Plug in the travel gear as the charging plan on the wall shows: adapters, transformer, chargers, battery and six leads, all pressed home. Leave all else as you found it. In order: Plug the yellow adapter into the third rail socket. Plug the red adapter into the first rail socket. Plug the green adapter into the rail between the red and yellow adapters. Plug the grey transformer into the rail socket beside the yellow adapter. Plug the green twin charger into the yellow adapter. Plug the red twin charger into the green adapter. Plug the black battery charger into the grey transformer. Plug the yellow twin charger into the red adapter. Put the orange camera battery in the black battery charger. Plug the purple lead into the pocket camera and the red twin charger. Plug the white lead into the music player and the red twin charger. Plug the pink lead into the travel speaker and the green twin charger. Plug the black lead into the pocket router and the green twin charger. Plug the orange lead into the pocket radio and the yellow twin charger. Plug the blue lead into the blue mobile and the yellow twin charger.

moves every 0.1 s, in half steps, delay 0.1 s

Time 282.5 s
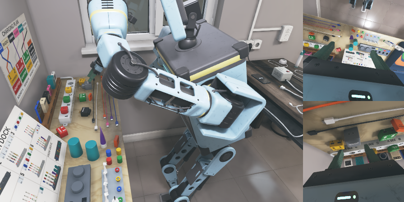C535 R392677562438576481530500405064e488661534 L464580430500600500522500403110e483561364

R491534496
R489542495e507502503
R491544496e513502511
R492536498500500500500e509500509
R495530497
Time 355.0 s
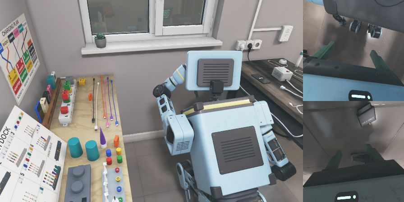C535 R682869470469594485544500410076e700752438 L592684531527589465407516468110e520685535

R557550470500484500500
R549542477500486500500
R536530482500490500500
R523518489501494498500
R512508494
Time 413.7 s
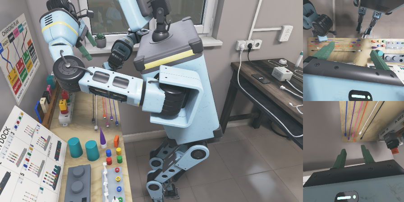C535 R434654561469571563411502454046e480605595 L429588483543590512495516401110e427580409

B537474428
B534477434
B530480442
B526484452
B519488464
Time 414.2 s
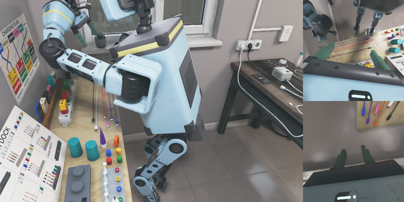C535 R443654591482571568404502473046e497605617 L423589516544590503474516405110e403580448

B512492476
B505496489
hold
hold
hold
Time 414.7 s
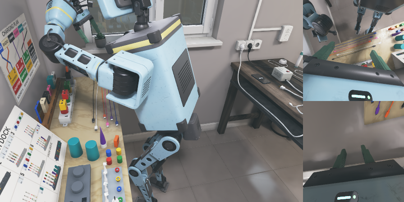C535 R447654596485571569403502478046e501605620 L423588522544590501470516406110e399580456

hold
hold
hold
hold
hold
Re496486500
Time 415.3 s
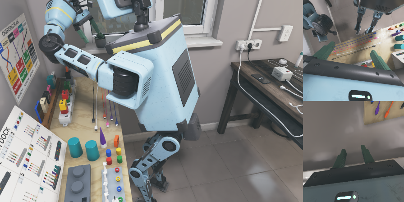C535 R447654597485571569403502478046e501605620 L423588522544590501470516406110e399580456

Re491470500
Re489460499
Re487458496
Re487458496
Re488458497
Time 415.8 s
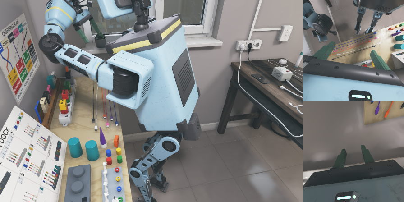C535 R447654597485571569403502478046e498595620 L423588522544590501470516406110e399580456

Re487458494
R499500497e484456492
Re486462493
R500500500
hold
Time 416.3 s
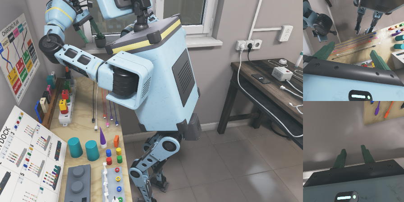C535 R446654597485571569403502477046e495586618 L423588522544590501470516406110e399580456

hold
hold
hold
R490508502 L503512493495492502500e495494487
R476518504 L508528484487482505500e492486471
R456534508 L511550472477470507500e489476455
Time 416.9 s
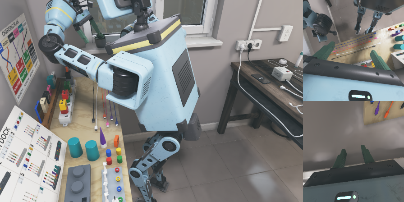C535 R445655597486571569403502478046e493586617 L423590521543590501474513404110e398579453

R439548511499502502474 L516570461469458509500e489468446
R426564515 L520588450460446514500e488482447
R416570517501500503500 L524598441455436516500e488498456
R422568514501500503500 L527602440455434520500e491500467
R435560511 L527604440457434524500
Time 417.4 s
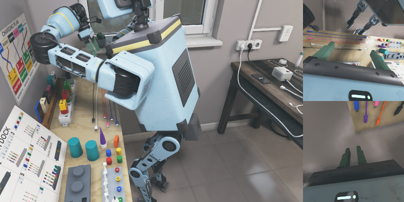C535 R427671601486571569402501479020e479594611 L429612509535593487521479405110e395575441

R454544509 L526604441458432527500
R471528506 L528602442459432529460
R486514502 L526602441462434533460e502498505
R497504501499500502500 L526602441464434534460e504500515
L525602443467434537460e506502525
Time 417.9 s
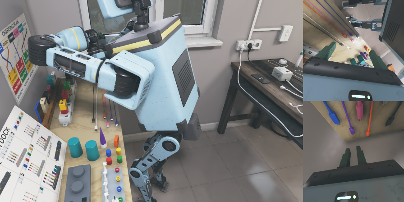C535 R418679602485571569402501479020e474598608 L436641493523592470578464450089e395576440

L527602444467434540460e509506537
L527602444469438541460e508514544
L524600445475444539471e509524546
L523592451480456532500e508530544
L519576460486468524500e509530540
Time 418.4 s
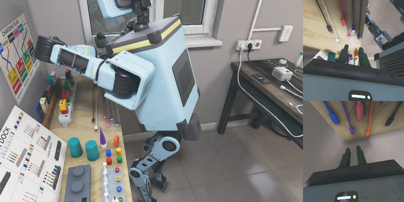C535 R418679602485571569402500479020e474598608 L443669478513588454599490509024e397581452

L516556472493482514500
L509536482499492506500
L504516491
hold
hold
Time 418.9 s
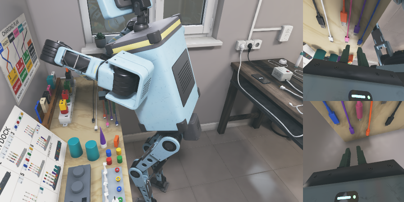C535 R418679602485571569402500479020e474598608 L446680473511587451598500522024e398585455

hold
R498508495 L498508508
R499518488500502500500 L497516516
R498530481500504500500 L493528523
R499538479500506500500 L492536530
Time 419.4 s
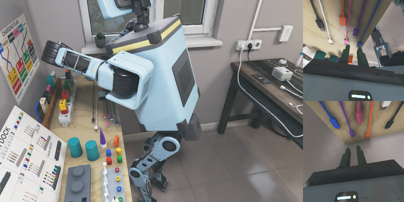C535 R417683600486571569402500480020e472601607 L445683476511587452598500521024e399588458

R500538482 L494538526
R499534488500502500500 L495536520
R499528497 L498530508
R501524503 L500524500500500500500
R498514504 L499518497
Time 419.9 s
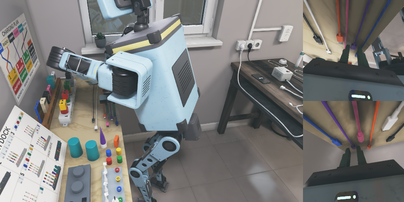C535 R417691598488571570402500483020e469607603 L444692480511587451598500522024e400595461

R499510502500500500500 L501512498
R500506500 L501508498
hold
hold
R500506500498500499480 L501504498500500500476
L501502498
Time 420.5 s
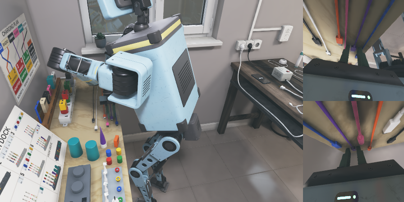C535 R417692598487570570401500483020e468608603 L444692480511587451598500521022e400596462

hold
L498500499
R503496499 L498490499
R502484496 L499476502
R500460491 L499456506
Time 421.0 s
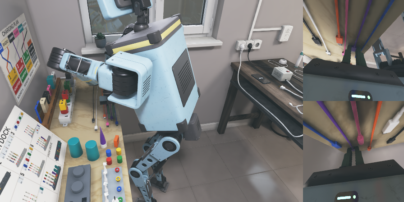C535 R417691598488571570402500483011e469607604 L444691480511587451598500521015e400594461

R502440486 L499440506
R504424482 L498424508
R501418479 L495414506e502438483
R495418473498502504500 L484416506
R484422464492506512500 L470422501499498502500
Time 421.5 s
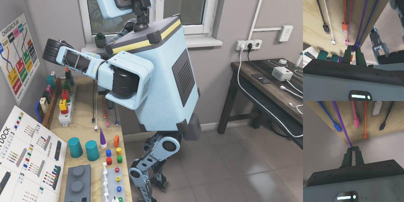C535 R418673593487571569402499483011e470596605 L443672481510587451598500521015e399580456

R467434449484514523500 L456438494498494508500
R450444434476520535500e485480486 L444452491500488518500
R433458419467524546500e476492480 L442470492502480532500
R420468408461528552500 L445484494503472548500
R415480401454532553500 L456492494509464560500
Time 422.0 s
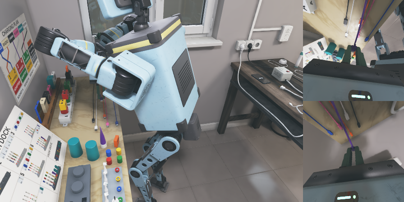C535 R405658575475579556405468503011e465593601 L430659480500588453593517533015e401567450

R409482398451534552500 L465492499514460567500
R411490395448536548500 L470494499521458568500
R411494395445536545500 L470494499525458568500e553450546
R411498395442534541500 L470494499530460566500e556460549
R410498397440534538500 L471492499533462565500e531488537
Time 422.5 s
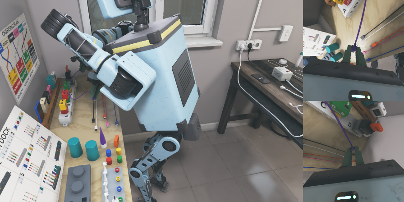C535 R382654547452583528435445553011e456602591 L421657479462584461549554568015e413553460

R411504395436534531500 L473492500540464564500e509508527
R411506395434534526500 L473492500546466560500e505520527
R413512396436532522500 L471492499550468557500e492534521
R417518400439528520500 L473492500552472554500e480548515
R425524411451520514500 L476494499550478549500e478552514
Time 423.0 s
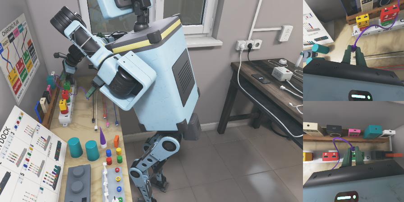C535 R359655519437577496469479592011e448617574 L413655479430566474495533594015e412560465

R436522425464514509500 L478494500543482541500e478552509
R456520448480508506500e491516458 L482496500529488527500e452574479
R474516467491504505500e491510463 L487498498518494518500e440586458
R485508486e496506476 L490498497509496509500e462558468
L496498498
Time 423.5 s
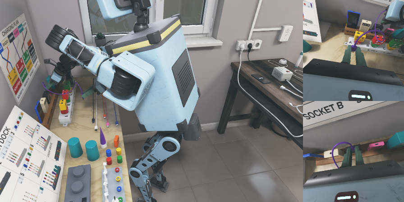C535 R346659503431571484478500598011e444621560 L408653479416550481479500598015e402577461

hold
R502498501
hold
hold
hold
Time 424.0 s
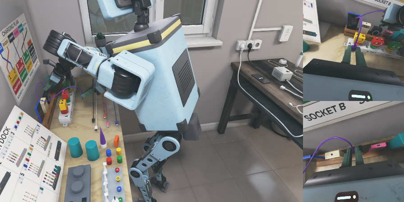C535 R346660503431571485478500598011e444621560 L408653478416550481478500598015e402577460

hold
hold
hold
hold
R500502500
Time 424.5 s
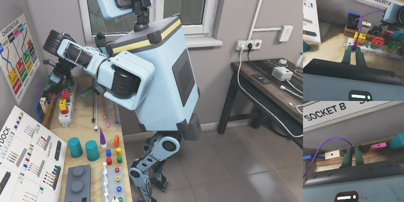C535 R346660503431571485478500598011e444621560 L408653478416550481478500598015e402577460

R497506501501500503500
R496508500501498503500
R498510499
R500512500
R500512500
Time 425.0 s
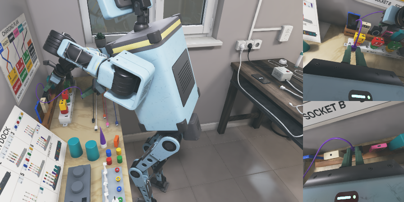C535 R345662503430570484477499597011e445622560 L408653478416550481478500598015e402577460

R500512500
R500516500
R500520500
R502524501
R502528501
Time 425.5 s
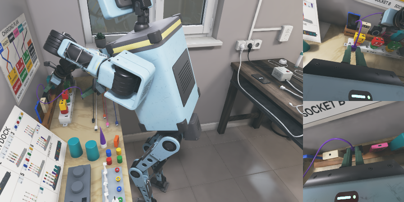C535 R345662503429568484477499597011e445623560 L409653479416550481478500598015e402577460

R500534500
R498502499501500498500
R498498499502500496500
hold
hold
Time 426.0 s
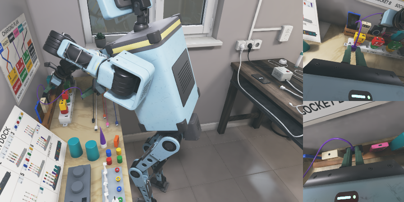C535 R345663503430569485477498597011e445623560 L408653479416550481478500598015e402577460

hold
hold
R502502501499500497500 L500502500
R502504501
R501502498500500500500
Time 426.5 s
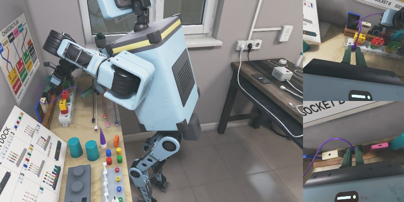C535 R345663503430570485477499597011e445623560 L408653478416550481478500598015e402577460

R501500498
hold
hold
R500500500500500500510
R500500500500500500508
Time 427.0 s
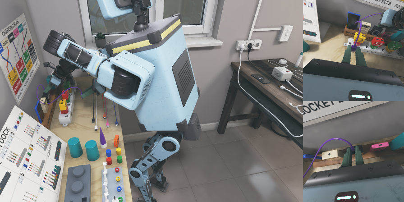C535 R345663503430570485477499597014e445623559 L408653479416550481478500598015e402577461

hold
hold
hold
hold
R502496501
R506490501
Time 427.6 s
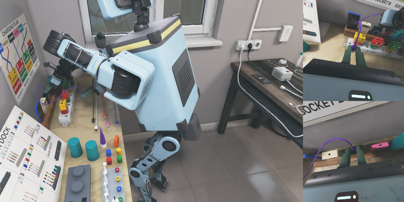C535 R346663503430570485477499597019e445623560 L408653478416550481478500598015e402577461

R513480504502500501500
R522472510504498500500
R533466525513494495500
R544468543528490493500
R554474568545482489500
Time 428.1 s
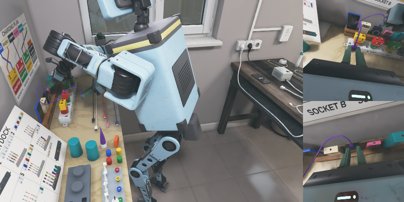C535 R353655508432573490473488596019e446619568 L408653478416550481478500598015e402577461

R562486592561472480500
R567494610573466473500 L497500501
R570500618576462466500 L493500505
R574500622577460460500 L480500513
R574502622574458453500 L464500525
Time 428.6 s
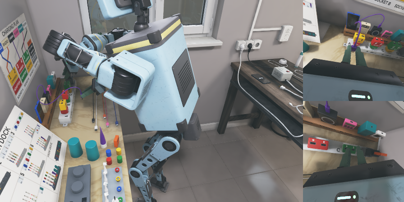C535 R370654537449583523440447559019e450603582 L406653480416550481478500598015e402577460

R574502622570458447500e518442531 L444502537
R574500622564458440500 L426504548
R574498622559460437500 L415506557
R575502621552464434500 L411510559e499500497
R569500611543470439500 L418512556e502502505
